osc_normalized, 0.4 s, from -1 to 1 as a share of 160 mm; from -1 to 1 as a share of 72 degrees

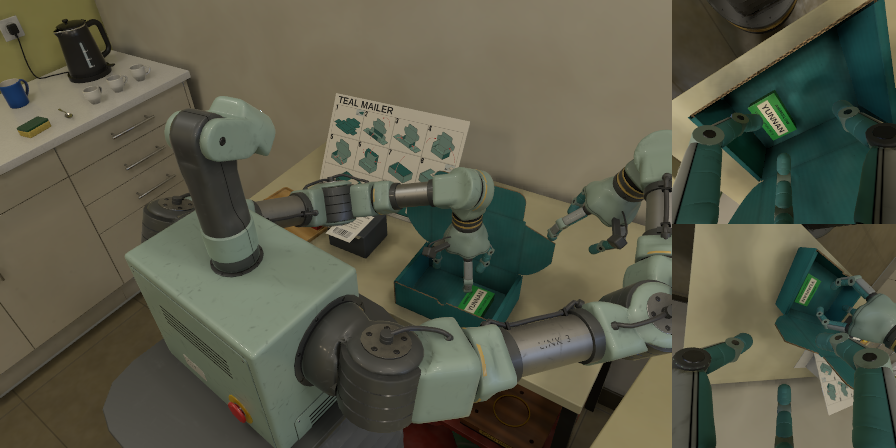R 615 -227 250, 4 46 -89, -2 89 46, 80, tips 0 -48 147, 42 24 147, -42 24 147. L 519 -53 106, 5 0 -100, -12 99 0, 77, tips 0 68 147, 31 -18 147, -31 -18 147. Base. Camera -220 -469 951, 52 57 -63, 67 -73 -11

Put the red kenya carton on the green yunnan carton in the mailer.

[0.001, 0.002, 0.000, 0.000, 0.000, 0.000, -0.13, 0.000, 0.000, 0.000, 0.000, 0.000, 0.000, 0.000, 0.000, 0.000, -0.136, 0.878, 0.032, 0.000, 0.000, 0.000, -0.07, 0.000, 0.000, 0.000, 0.000, 0.000, 0.000, 0.000, 0.000, 0.000, 0.000, 0.000, 0.000]
